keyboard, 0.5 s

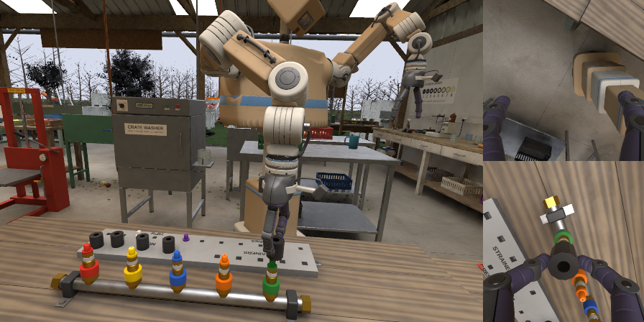R 77 270 440, 0 100 0, -46 0 -89, 29, tips 0 -23 146, 0 23 146. L 603 15 904, 0 100 0, -90 0 -44, 126, tips 0 75 146, 0 -74 147. Base. Camera 1275, 1 23 97, 100 -4 0

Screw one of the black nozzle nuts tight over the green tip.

R> a2 f4 w1 x15
